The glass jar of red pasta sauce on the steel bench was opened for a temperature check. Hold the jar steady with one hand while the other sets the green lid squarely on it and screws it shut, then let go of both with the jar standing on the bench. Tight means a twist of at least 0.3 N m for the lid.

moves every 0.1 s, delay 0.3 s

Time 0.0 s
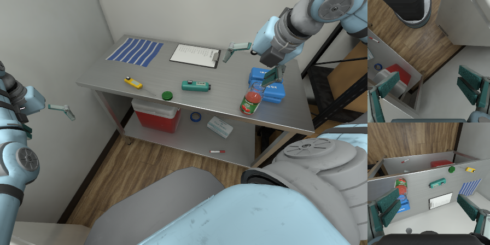C555 R545570340483589543410468529120e607542295 L390610319500600500412500452120e417571269

hold
R500500500500501500500
R500502501499504501500
R501504502498508503500e499506504
R502507504497514505500e497515508
R502510506497521508500e497513509
R503514508496528509500e497512506
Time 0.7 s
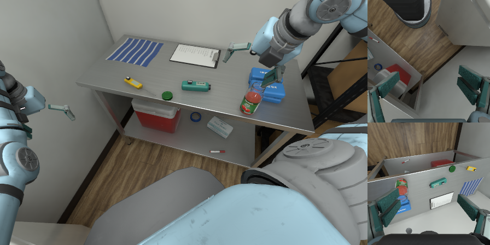C555 R546571340483589543413466537120e607541295 L390610319500600500412500452120e417571270

R504517508495533511500e497513507
R505518508495537512500e496514507
R505521508495542514500e496517507
R506523508495546515500e495520506
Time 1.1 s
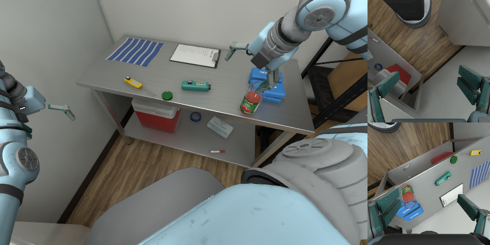C555 R547577344488590543441459570120e606547298 L390610319500600500412500452120e417571269

R507525507496548516500e495521506
R508526506497550516500
R508527505498552517500
R509527503499554517500
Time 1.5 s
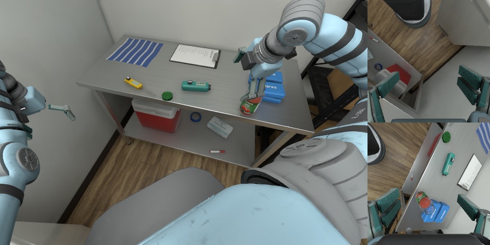C555 R549587347496590543507458590120e604555301 L390610319500600500412500452120e417571269

R509527501500554517500
R509525500501551516500
R509524499502548515500
R509523497502545514500
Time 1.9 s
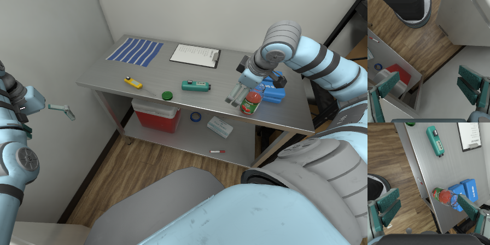C555 R552599349505591542576470557120e601566302 L390610319500600500412500452120e417571269

R509521496503542513500
R508518496503537511500
R507516496503533509500
R505513496503527507500
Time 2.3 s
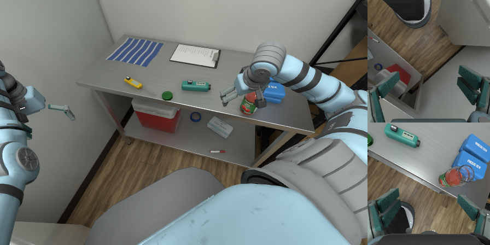C555 R556608348513591540599487498120e600572300 L390610319500600500412500452120e417571269

R504510497502520505500
R503506497502513504500
R502503498501506502500
hold
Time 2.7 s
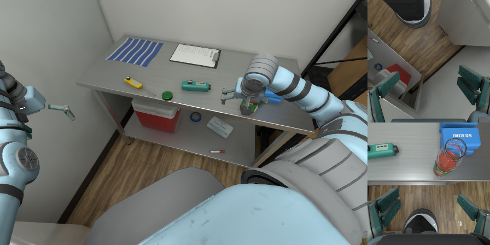C555 R558613347518591538593498463120e599579299 L390610319500600500412500452120e417571269

hold
R503508507501505500500
R508518513503511501500
R513530515503517500500
R516536512503520499500
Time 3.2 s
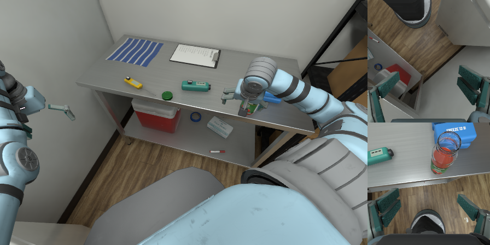C555 R558615348519590539591499458120e598580299 L390610319500600500412500452120e417571270

R515533506502517498500
R511524502502512497500
R506512499
R502504499501502499500
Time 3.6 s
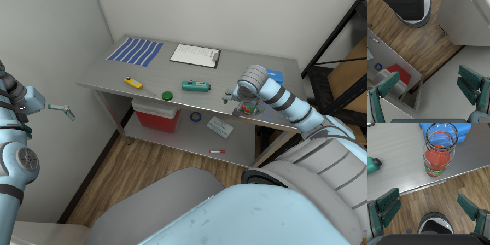C555 R564628353528589535577501436120e592594295 L390610319500600500412500452120e417571269

hold
hold
hold
R509498510
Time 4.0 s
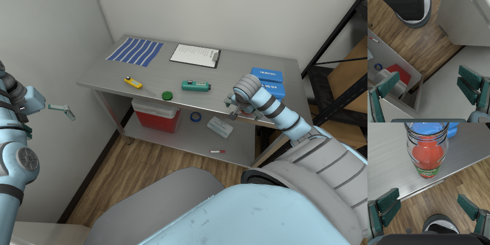C555 R566631353531589534574500432120e590597294 L390610319500600500412500452120e417571269

R518496520
R525494528
R527494530501500500500
R527494530
R525493528
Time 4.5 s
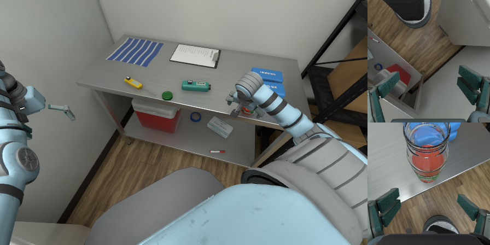C555 R571630358532589534574500432120e593592296 L390610319500600500412500452120e417571269

R520494522
R514496515
R508497508
hold
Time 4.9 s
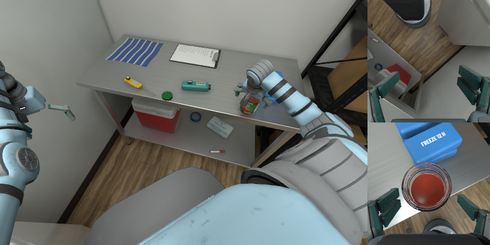C555 R582628370531589534574500432120e593587300 L390610319500600500412500452120e417571269

hold
R500500500501500500460
R500500500500500500460
R500500500500500500460
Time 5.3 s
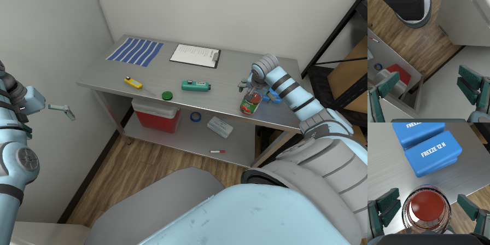C555 R584627373531589534574500432120e593586300 L390610319500600500412500452120e417571269

R500500500500500500460
R500500500500500500460
R501500499500500499490
R500500499500500499490
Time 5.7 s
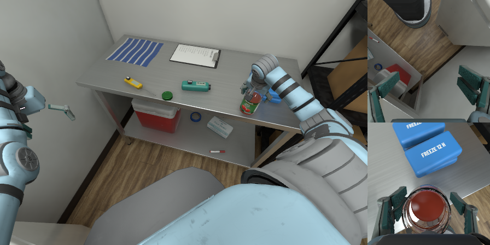C555 R584627373531588535574501432074e594586300 L390610319500600500412500452120e417571269

R500500500500500499490
R500500500
R500500500500500500500
hold
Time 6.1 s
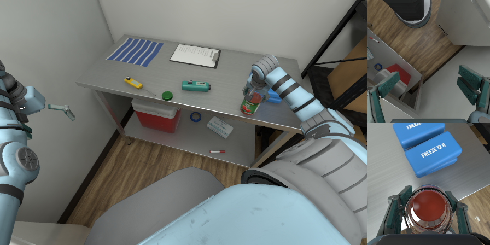C555 R584627373532588535574500432074e594586300 L390610319500600500412500452120e417571269

hold
R500500500
hold
hold
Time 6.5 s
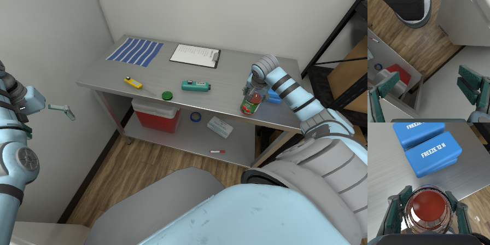C555 R584627373531588535574501432074e594586300 L390610319500600500412500452120e417571269

R497489499 L503504501501498498500
R491480499500498500500 L506509502502496496500
R478479498500491500500 L510516504504493492500
R466484495500485500500 L514521504505490489500
R458490493500481500500 L516522504505488487500
R456495494500480500500 L517521503505487486500
R456497495500480500500 L517520503505487486500
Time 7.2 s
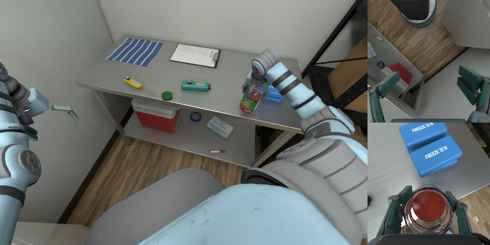C556 R576621371528588538581500441074e592586301 L394616321510599504418510444120e416575267

R456498495500481501500 L518518503504487486500
R455498494500480501500 L518516503504487485500
R455498493500480501500 L518515501503487485500
R456498493500480501500 L516513500502487485500
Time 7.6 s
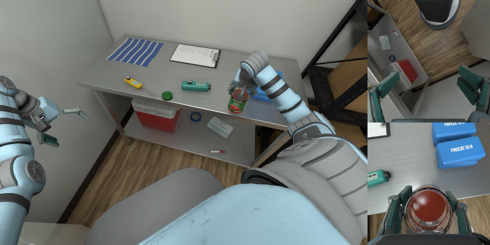C556 R559620370517588544594499466074e584595302 L401624323526596513433528431120e416582264

R455498493500480501500 L517512500501487484500
R456499494500480501500 L516510501501487484500
R456499493500480501500 L517509501501487484500
R456500493500480501500 L517508501501487484500
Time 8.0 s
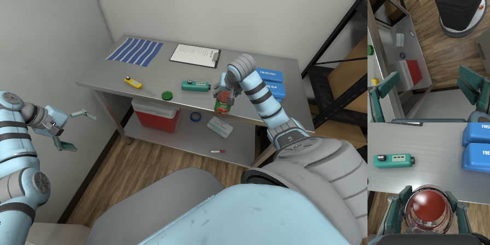C556 R543621368506588546599499490074e572603303 L408629324540589521451540422120e415588260

R456500493500480501500 L517508501500488484500
R455500493500480501500 L517507501500488484500
R457500492501480501500 L516505502500488484500
R456501492500480501500 L516505502500487484500
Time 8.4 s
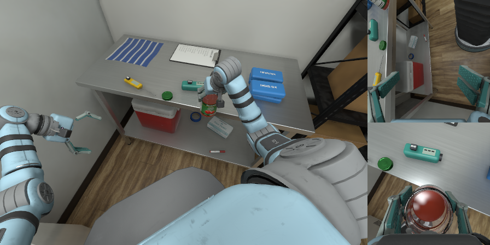C556 R525621366492589546598499518074e557609303 L415633324554579530476548416120e416594256

R457501492500480501500 L516504503499488484500
R457501493500480501500 L517504503499488484500
R457502492500480501500 L517503504500488484500
R458502492500481501500 L516503504500488484500
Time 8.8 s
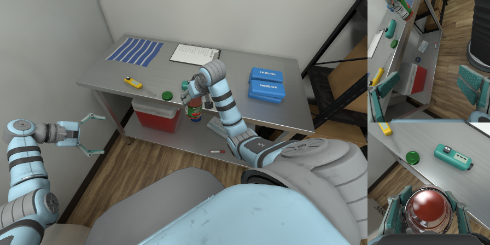C556 R505623363478589541587499549074e543611301 L422636326565565541505549413120e418600252

R458502492500481501500 L516503504500488484500
R458502492500480501500 L516502505500488484500
R458502492500480501500 L517502506500488484500
R458502492500480501500 L516503507500488484500
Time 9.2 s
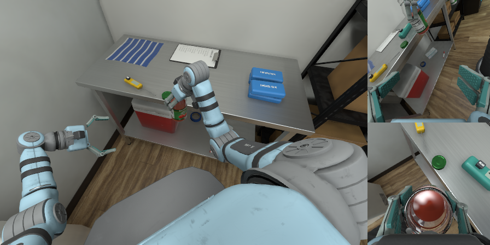C556 R487625361467588533571500571074e529611300 L429637328569550551531544415120e421606247

R459502492500481501500 L516503507501488485500
R461502492500482500500 L515502507501487486500
R463501493500484500500 L514502507501487486500
R468500494500490501500 L513502506500487485500
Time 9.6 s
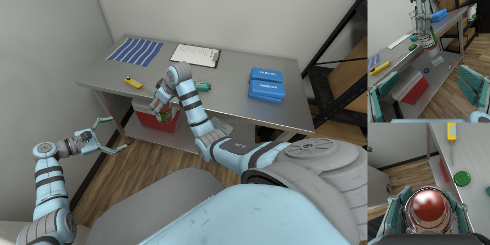C556 R469628358459588522547500588074e518607300 L436638331569535563553534423120e426611243

R475500495 L512502506500487485500
R487499497 L510502504500487486500
L509502503500487486500
L507502502499488487500
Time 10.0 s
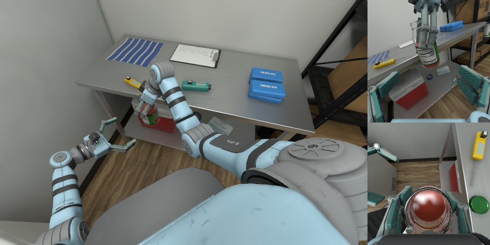C556 R456629356456588515533500595074e510601300 L441639334562522575572520434120e434616239

L505502501499489488500
L503502500499492491500
L502501499500496495500
L501500499500498498500
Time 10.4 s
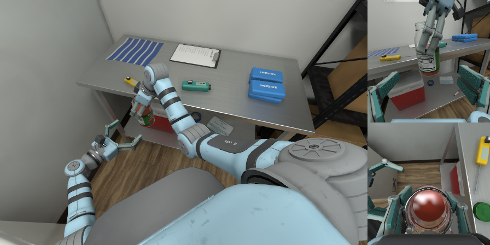C556 R454629356455588515533500594074e509601300 L444640336552513585585504448120e440619235

hold
hold
hold
hold
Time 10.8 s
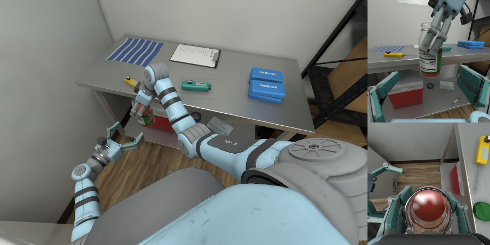C556 R454629356455588515533500594074e509601300 L444641336548511587587500451120e443620233

hold
R501497498 L500499499
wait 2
L501499499
hold
L502499500500500500494
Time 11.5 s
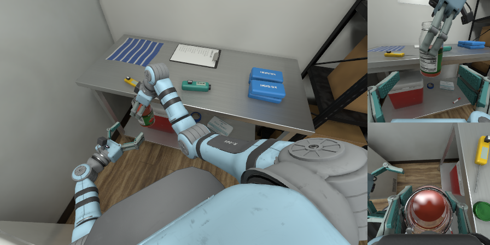C556 R454629356455588515533500594074e509601300 L444641336548511587587500451120e442620233

L507500509
L514501518500500500488
L518501525
L519501528
L518500527
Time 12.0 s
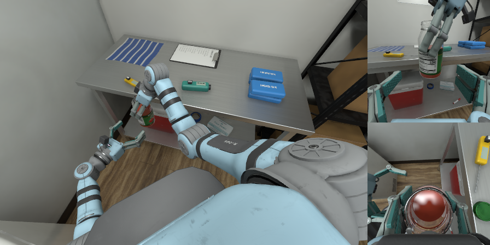C555 R455629356455588515533500594074e509601300 L448641341549510587587500451108e444619237

L515499524
L511499520
L508499515
L505500508
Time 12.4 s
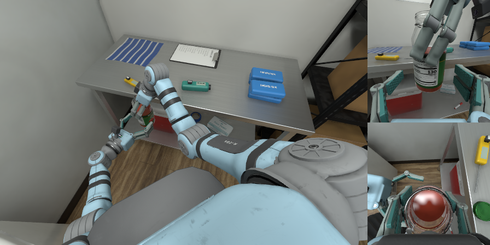C556 R454629356455588515533500594074e509601299 L455641351549510587587500451108e445613247

hold
hold
L500499499500500500460
L500499499500500500460
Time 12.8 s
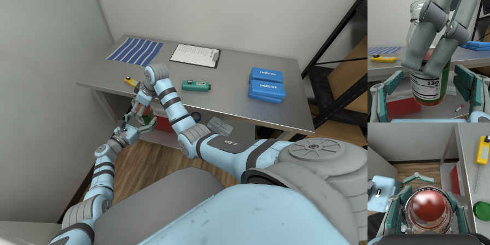C556 R454629356455588515533500594074e509601299 L457642355548511587587500451108e444609252

L500499499500500500460
L500499499500500500460
R501498499500500499500 L500499499500500500460
L500499500500500500490
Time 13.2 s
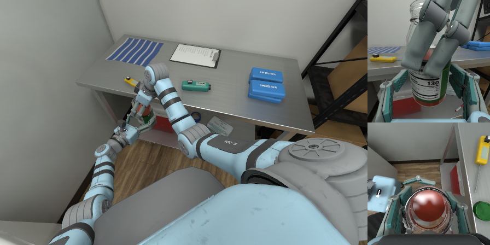C556 R454629356455588515533500594074e509601300 L457642354549511587587500451074e444609252

L500499500500500500490
L500499499500500500490
hold
hold
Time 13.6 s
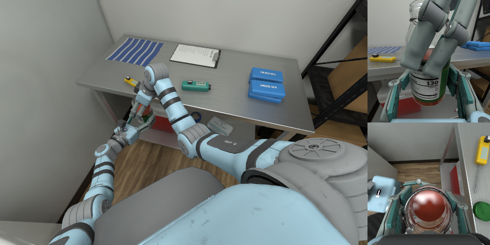C556 R454629356456588515533500594074e509601300 L457642355549511587587499451074e444609253

hold
hold
R501499499500500500523
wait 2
L500498500501500500500
R500500499
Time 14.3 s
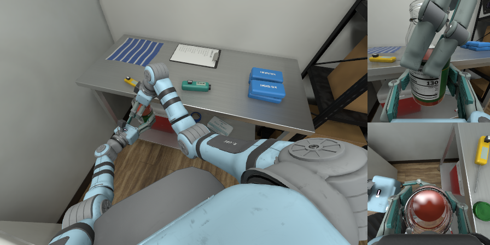C556 R454629356455588515533500594082e509601300 L457642354549511587587499451074e444609252

hold
R497495501501501501500
R493486503502503504500
R487474507504507508500
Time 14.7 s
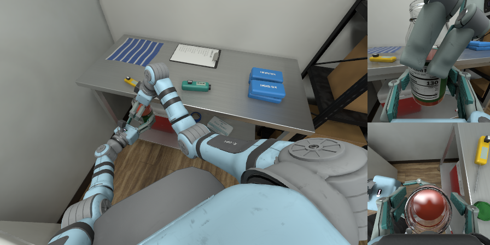C556 R454629356456588515533500594097e509601300 L457642355549511587587500451074e444609253

R482465511505510511500
R480458514505511513500
R482455517505512514500
R489457522504514515500
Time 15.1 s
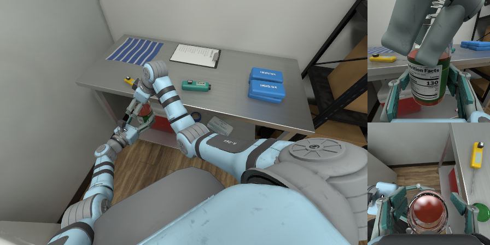C556 R450620359449583523541500591097e507600300 L457642355549511587587500451074e444609253

R498463529504517514500
R511478533502516510500
R523498534501514504500
R532515531499511499503
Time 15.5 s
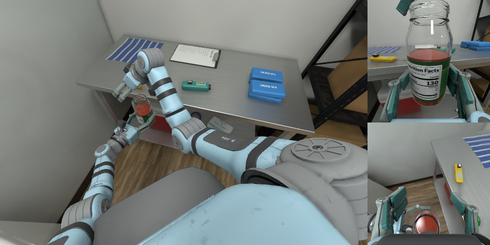C555 R445603369441571539558504581097e505595303 L457642355549511587587500451074e444609253

R536525527498509496500
R538529522497508494500
R538531517496507492500
R539532513496506491500
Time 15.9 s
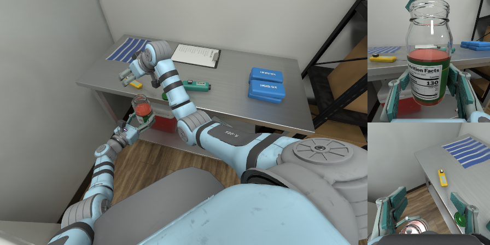C556 R454605380446570547570506571100e512595308 L457642355549511587587500451074e444609253

R539531510495506491500
R538531507494506491500
R537530504494506491500
R531524501494506492500
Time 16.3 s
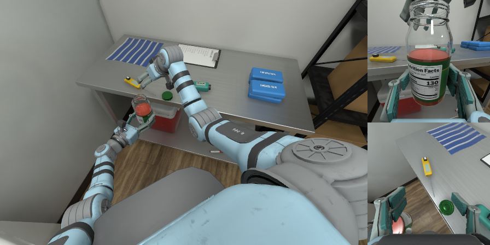C556 R471620388459579546577502564100e520597311 L457642355549511587587500451074e444609253

R517513497495506495500
R507506495497505497500
R501501496499503499500
hold
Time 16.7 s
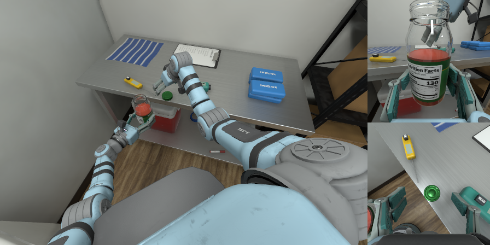C556 R483630389471586542582500557100e524598312 L456642355549511587587500451074e444609253

hold
hold
R499507502500494500494
R496514505500489500488
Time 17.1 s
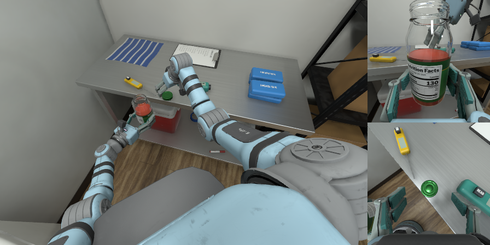C556 R484630388473587542584500555100e524598312 L457642355549511587587500451074e444609253

R495518508500485500500
R495519508500484500496
R496518509501486501500
R496517508501490501500
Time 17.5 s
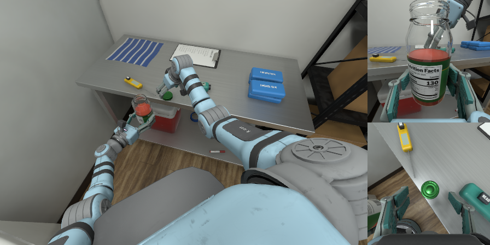C556 R482636391467587536574500567086e524595314 L457642355549511587587500451074e444609253

R496514507
R497511505
R498506502501500500500
hold
